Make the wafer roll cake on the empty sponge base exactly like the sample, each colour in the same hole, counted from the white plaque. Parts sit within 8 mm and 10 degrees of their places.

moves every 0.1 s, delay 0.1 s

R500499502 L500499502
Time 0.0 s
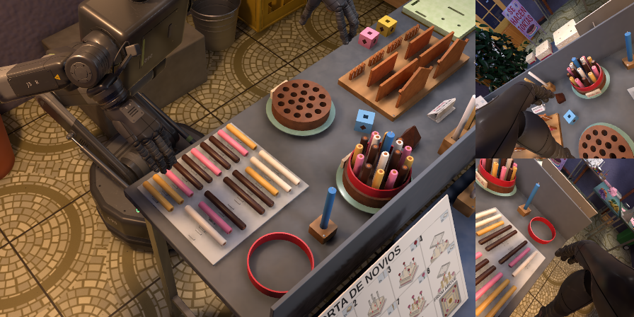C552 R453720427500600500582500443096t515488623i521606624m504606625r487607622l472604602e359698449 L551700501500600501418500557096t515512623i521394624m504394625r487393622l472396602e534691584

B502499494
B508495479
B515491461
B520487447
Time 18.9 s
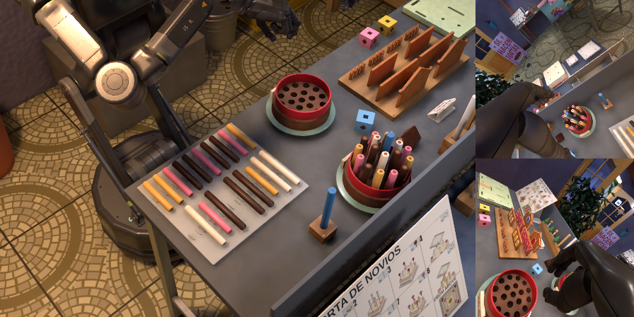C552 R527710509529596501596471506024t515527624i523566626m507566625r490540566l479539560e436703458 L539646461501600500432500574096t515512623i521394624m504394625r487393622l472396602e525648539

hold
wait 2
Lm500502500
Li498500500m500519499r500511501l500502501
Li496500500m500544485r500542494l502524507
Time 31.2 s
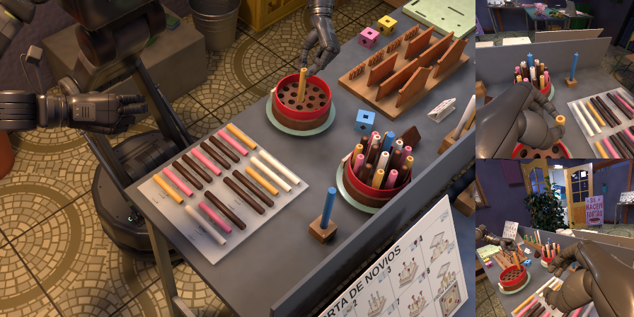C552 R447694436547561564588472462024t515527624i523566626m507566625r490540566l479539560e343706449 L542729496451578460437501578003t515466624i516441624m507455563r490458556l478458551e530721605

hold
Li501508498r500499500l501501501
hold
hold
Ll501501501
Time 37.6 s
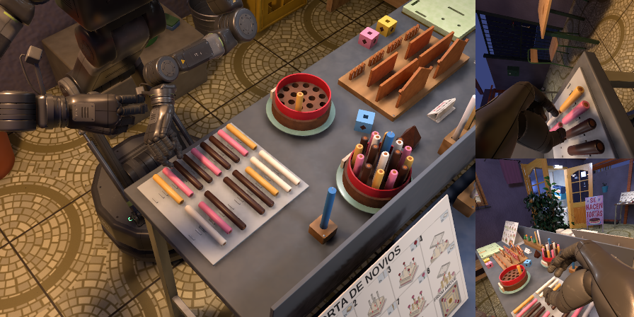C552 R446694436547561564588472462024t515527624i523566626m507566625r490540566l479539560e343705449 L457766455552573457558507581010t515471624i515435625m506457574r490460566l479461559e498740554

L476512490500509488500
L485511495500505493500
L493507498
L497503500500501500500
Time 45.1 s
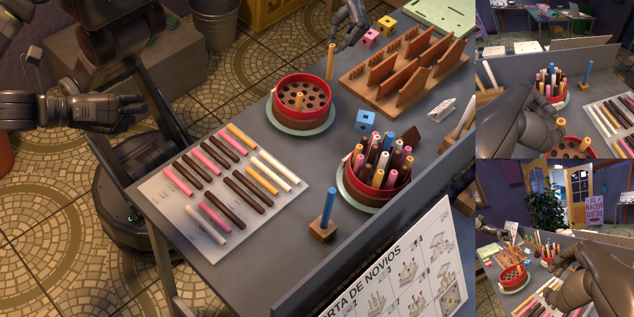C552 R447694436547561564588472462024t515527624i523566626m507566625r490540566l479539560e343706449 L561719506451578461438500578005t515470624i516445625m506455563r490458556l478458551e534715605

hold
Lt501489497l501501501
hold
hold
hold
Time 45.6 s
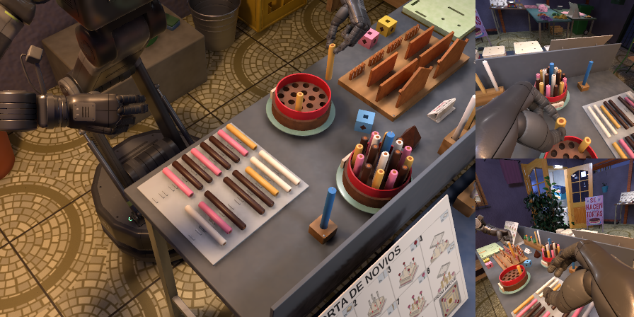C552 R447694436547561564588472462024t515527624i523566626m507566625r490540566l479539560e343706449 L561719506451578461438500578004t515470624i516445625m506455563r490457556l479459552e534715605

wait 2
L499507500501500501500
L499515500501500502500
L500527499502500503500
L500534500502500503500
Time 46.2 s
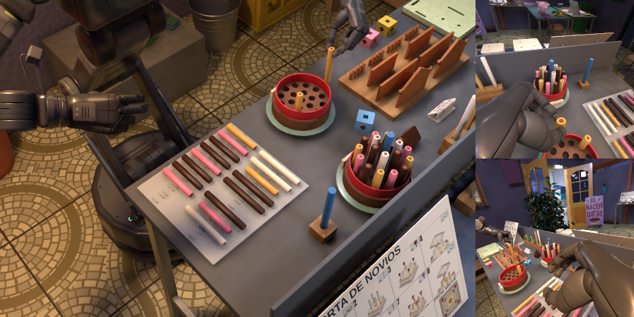C552 R447694436547561564588472462024t515527624i523566626m507566625r490540566l479539560e343706449 L560721506450578462438499578004t515470624i516445625m506455563r490457556l479460552e534716605

L500537500502500502500
L501535500
L501528500
L501522500
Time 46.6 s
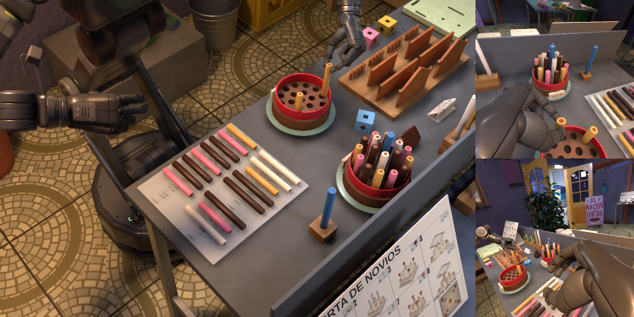C552 R447694436547561564588472462024t515527624i523566626m507566625r490540566l479539560e343706449 L561736505448577463438495578004t515470624i516445625m506455563r490457556l479460552e531720605

L501514500
L501512500
L500510501
L499510501
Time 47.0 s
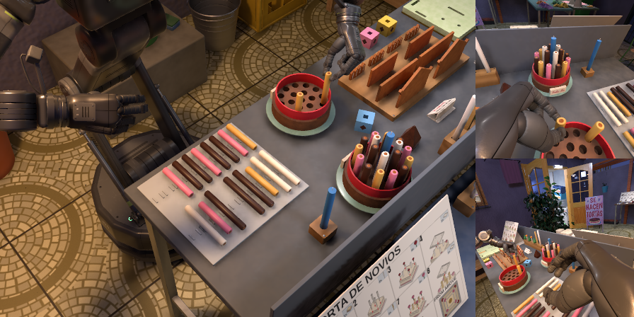C552 R447694436547561564588472462024t515527624i523566626m507566625r490540566l479539560e343706449 L561742505448577463438495578004t515470624i516445625m506455563r490457556l479460552e529723605

L500511501
L500513500
L500515500
L499514500
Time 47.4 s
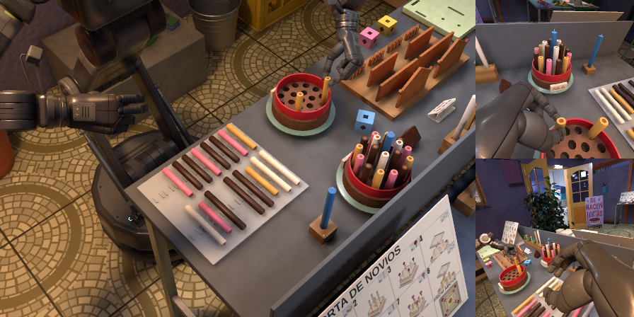C552 R447694436547561564588472462024t515527624i523566626m507566625r490540566l479539560e343706449 L561747505448577463438495578004t515470624i516445625m506455563r490457556l479460552e528724605

L500508501
L500503501
hold
hold
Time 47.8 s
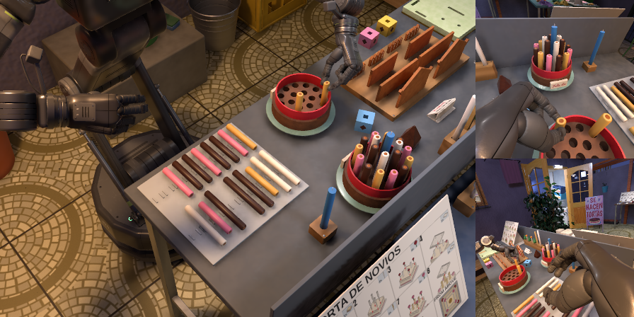C552 R447694436547561564588472462024t515527624i523566626m507566625r490540566l479539560e343706449 L561750505448577463438495578004t515470624i516445625m506455563r490457556l479460552e527726605

Lt501495499i501505499l500501501
L500498500t499500500i500501500l500500501
Lt500501500i500499500l500499500
Lt500502500i500499499l500499500
Lt501502500i500498500
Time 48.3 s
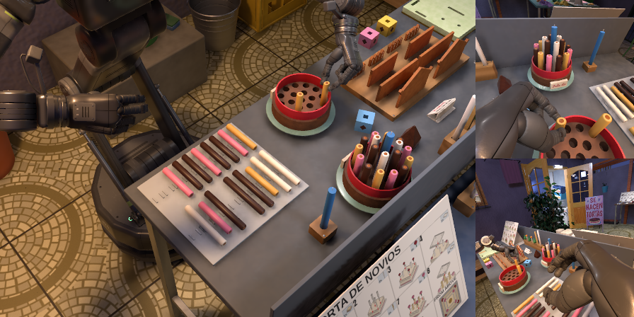C552 R447694436547561564588472462024t515527624i523566626m507566625r490540566l479539560e343706449 L561750505448577463438495578006t515471624i516444626m506455563r490457556l478460553e527726605

L500498501t500502500i499497500
L500491501t500503500i499496500
L499484500500500499500i499495500m500500502r500501501
L493482497500502497500t499500500i500494500r500500503l500500502
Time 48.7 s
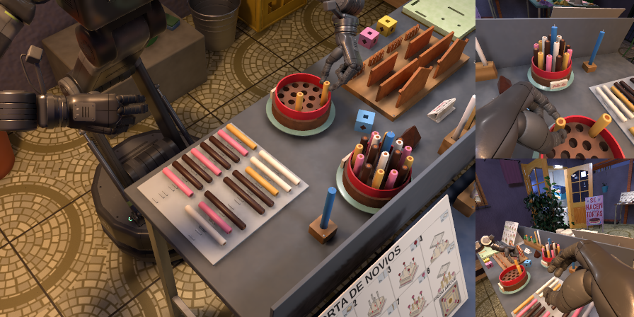C552 R447694436547561564588472462024t515527624i523566626m507566625r490540566l479539560e343706449 L561749505448577463438495578010t515474624i516441625m506455563r490457556l478459552e527725605

L484486493500505494500t500498500i500495500m500501507r500502506l501502505
L473490488500508489500t500497500m500501504r500501504
L464491484499510485500m500501507r500503504l501500503
L455492480499513481500m500500505r500502503l501500502
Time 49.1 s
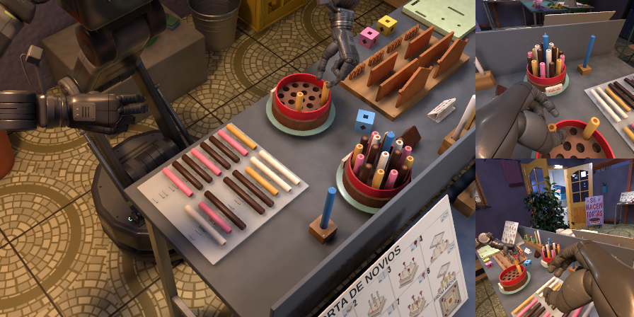C552 R447694436547561564588472462024t515527624i523566626m507566625r490540566l479539560e343706449 L558744504451580465441498580013t515474624i516435625m506456567r490458560l478460556e528724605

L448493476499516478500m500500505r500501503
L444495474499517476500l500500502
L443498474499517476500r500499502l500500501
L443501474499517476500l500500501
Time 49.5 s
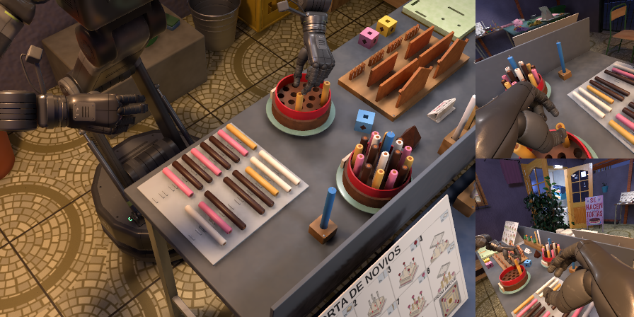C552 R447694436547561564588472462024t515527624i523566626m507566625r490540566l479539560e343706449 L538742495470591472461515591011t515472624i516435625m507456574r490460564l479461559e527726603

L442503475499517475500
L443506475499517475500
L442509475499517476500
L443512475499517476500
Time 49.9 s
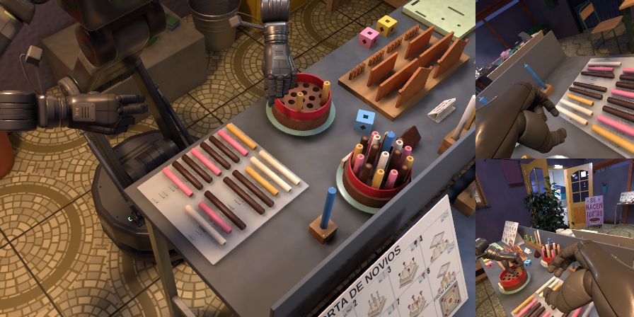C552 R447694436547561564588472462024t515527624i523566626m507566625r490540566l479539560e343706449 L517743485496597475488524596011t515472624i516435625m507456574r490460566l478461560e524731593

L443514476499517476500
L444517476499517476500
L446519477499517476500
L447522478499517476500
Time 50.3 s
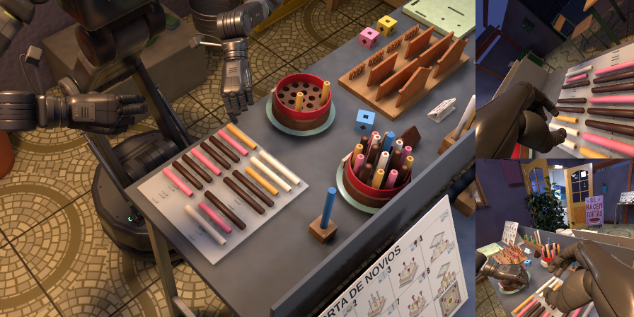C552 R446694436547561564588472462024t515527624i523566626m507566625r490540566l479539560e343705449 L496748475521594472518524595011t515472624i516435625m507456574r490460566l478461560e518736580

L447523478499517477500
L448525479499516477500
L448527479499516477500
L450527480499515478500
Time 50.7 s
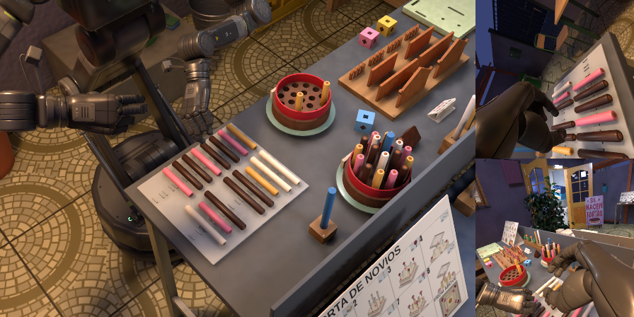C552 R446694436547561564588472462024t515527624i523566626m507566625r490540566l479539560e343705449 L479756467540585465542517589011t515472624i516435625m507456574r490460566l478461560e509740568

L453526480499515480500
L459523483499513483500
L467521486499511486500
L476517491499508490500
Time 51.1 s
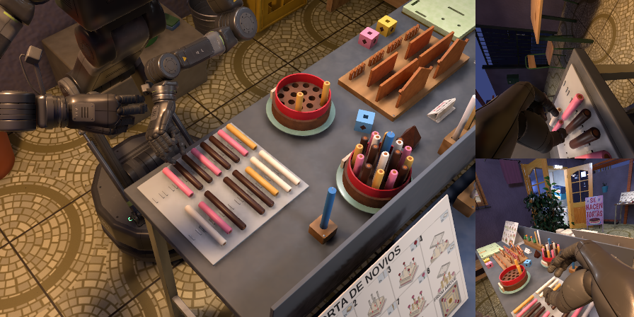C552 R446694436547561564588472462024t515527624i523566626m507566625r490540566l479539560e343705449 L459767458555569454563501577011t515472624i516435625m506456574r490460566l478461560e498742558

L486514495499505494500
L493508498
L498503500
L500499501500500500500
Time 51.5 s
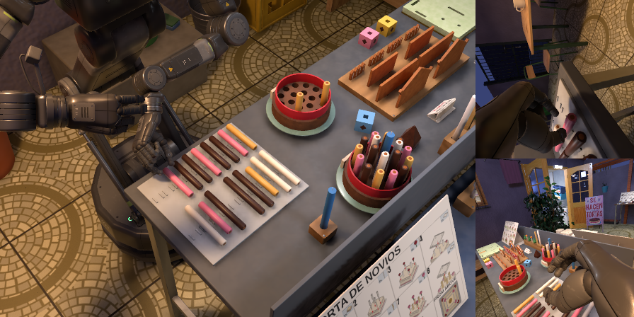C552 R446694436547561564588472462024t515527624i523566626m507566625r490540566l479539560e343705449 L452772455559563448569495572011t515472624i516435625m506456574r490460566l478461560e494743555

L501499501
hold
L500502500
L500506501
L500509501
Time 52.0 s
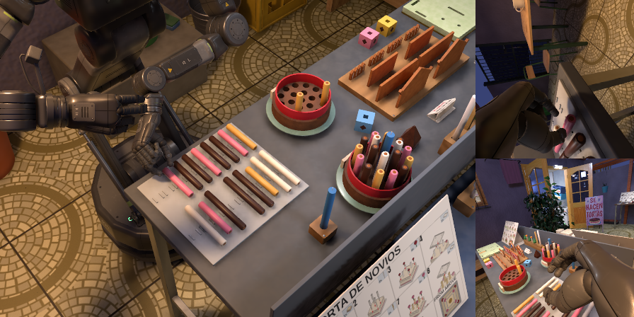C552 R446694436547561564588472462024t515527624i523566626m507566625r490540566l479539560e343705449 L452773455559563449569495572011t515472624i516435625m507456574r490460566l478461560e493743554

L501511502
L501509501
L501505501
hold
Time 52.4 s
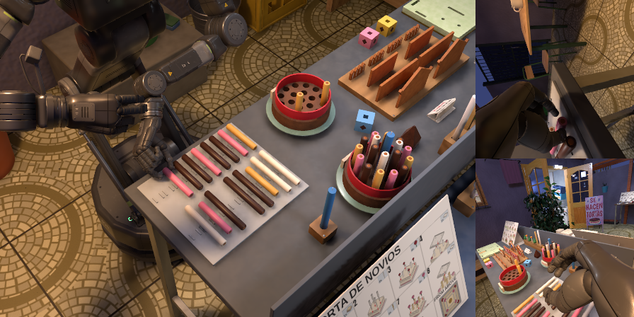C552 R446694436547561564588472462024t515527624i523566626m507566625r490540566l479539560e343705449 L452777455559563449569495572012t515472624i516435625m507456574r490460566l478461560e492744556

hold
hold
hold
L501499501
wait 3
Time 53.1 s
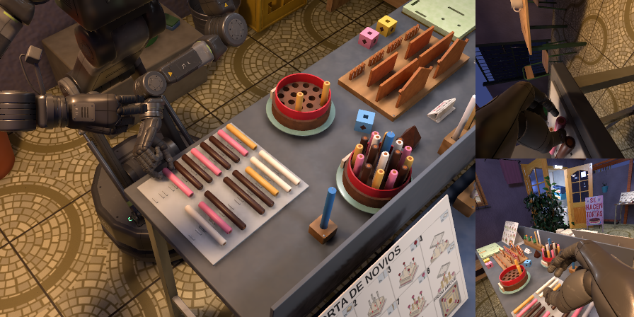C552 R446694436547561564588472462024t515527624i523566626m507566625r490540566l479539560e343705449 L452777455559563449569495572012t515472624i516435625m507456574r490460566l478461560e492744556

L501500500t500495500i500504500
L502500500
Lt500495500i500505500
Lt500495500i500505500
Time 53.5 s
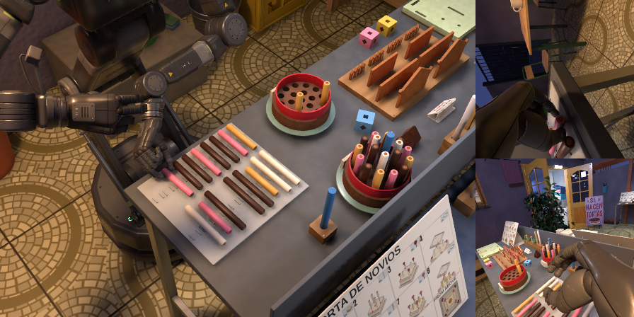C552 R446694436547561564588472462024t515527624i523566626m507566625r490540566l479539560e343705449 L452777455559563449569495572007t515469624i516437625m506456574r490460566l478461560e492744556

Lt500498499i500502499
Lt501494498i501506498m500500499r500500499l500500499
Lt501490496i501510496m500500497r500500497l501500497
Lt501489497i502511497
Lm500500497r500500497
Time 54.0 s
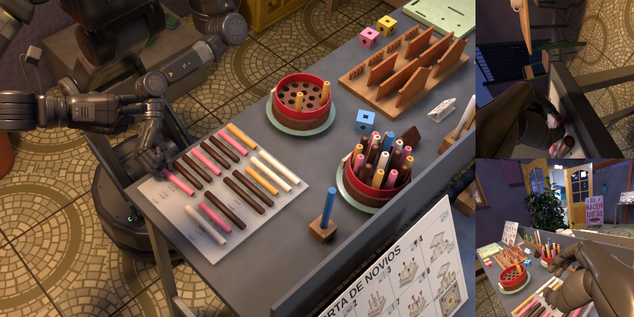C552 R446694436547561564588472462024t515527624i523566626m507566625r490540566l479539560e343705449 L452777455559563449569495572004t515467624i516439625m507456573r490460565l478461559e493744556

L500498501m500500497r500500497l501500498
L500491501m500500497l501500498
L502482501500500501500m500500497r500500497l500500498e506494494
L508476503501499504500m500500497r500500497l500500498
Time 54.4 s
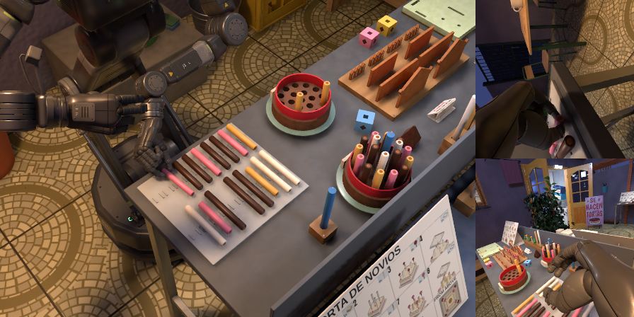C552 R446694436547561564588472462024t515527624i523566626m507566625r490540566l479539560e343705449 L452777455559563449569495572002t515466624i516441625m507456570r490460562l479461556e493744556

L517473507502496507500
L528471511502493512500m500500497r500499498l500499498
L538467514503491516500
L545464517504489520500m500500497r500499498l500499498
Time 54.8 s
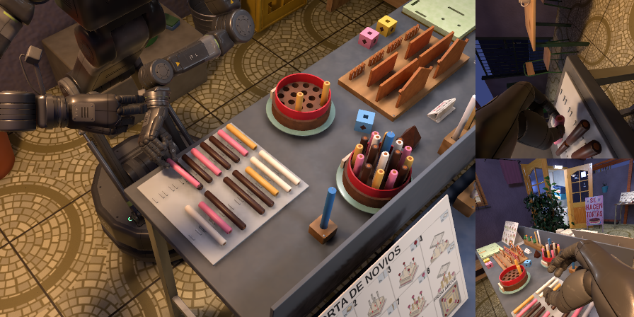C552 R446694436547561564588472462024t515527624i523566626m507566625r490540566l479539560e343705449 L456768457556567451567498574002t515466624i516441625m507456566r490460559l479461554e498741556

L548463519504488522500
L551462520504487523500
L551463520504487523500m500499499r499498499l500499499
L552464519505486524500
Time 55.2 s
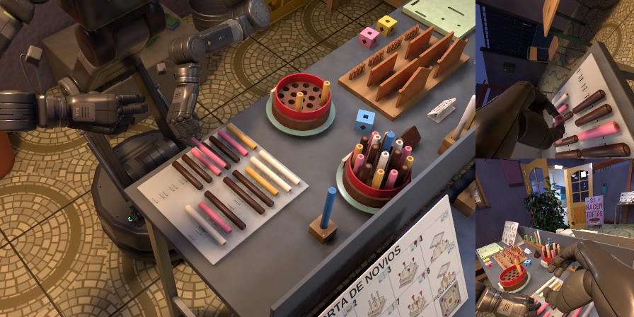C552 R447694436547561564588472462024t515527624i523566626m507566625r490540566l479539560e343705449 L475754464540584464552512584002t515466624i516441625m507456563r490459557l478459552e510738564

L553465520505486524500
L553465520505487524500
L554466521505487524500
L554467521505486525500
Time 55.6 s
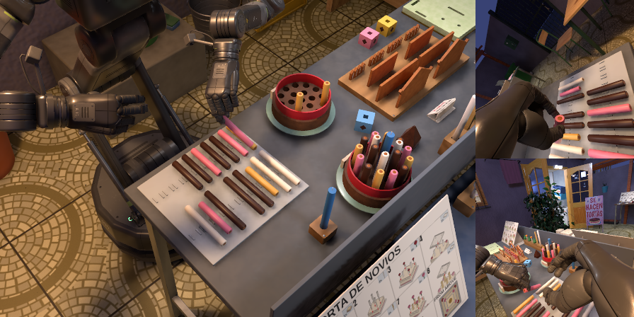C552 R447694436547561564588472462024t515527624i523566626m507566625r490540566l479539560e343705449 L494741472517595475531519593003t515466624i516441625m507455562r490457556l478458551e520732572

L555469522505486524500
L554471522504487524500
L555472523504487524500
L556473523505486525500t501489497i501510497
